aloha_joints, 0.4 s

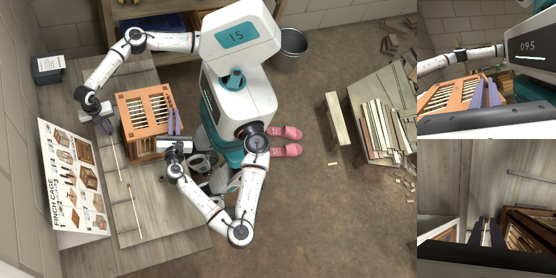R joints 94 18 -101 61 -71 89 -47, 531 -113 913, -20 7 -98, -98 1 21, 20. L joints 76 62 -85 128 -13 40 92, 281 -7 1120, -27 -96 -7, -96 27 -1, 11. Torso joints 360. Base. Camera 542 706 2328, -26 -41 -87, -94 32 12
[1.335, 1.085, -1.477, 2.234, -0.233, 0.699, 1.599, 0.08, 1.635, 0.314, -1.766, 1.072, -1.240, 1.551, -0.824, 0.15, 0.360, 0.000, 0.000, 0.000]

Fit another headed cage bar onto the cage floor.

[1.333, 1.084, -1.479, 2.233, -0.236, 0.699, 1.598, 0.00, 1.610, 0.323, -1.775, 1.093, -1.256, 1.520, -0.816, 0.15, 0.360, 0.000, 0.000, 0.000]
